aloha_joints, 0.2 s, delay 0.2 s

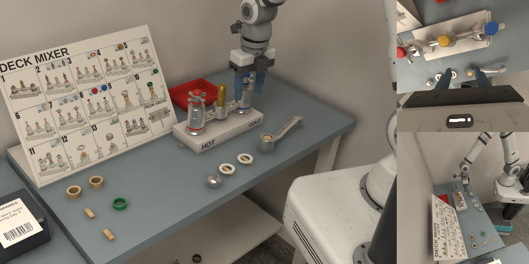R joints -20 24 118 0 38 5, 490 157 149, 0 0 -100, 26 -97 0, 54. Torso joints 521. Camera -453 610 725, 78 -27 -57, -29 -95 4
[-0.348, 0.426, 2.051, 0.005, 0.665, 0.081, 0.49, 0.521]

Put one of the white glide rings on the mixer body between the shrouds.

[-0.455, 0.493, 2.236, 0.005, 0.415, 0.300, 0.49, 0.521]
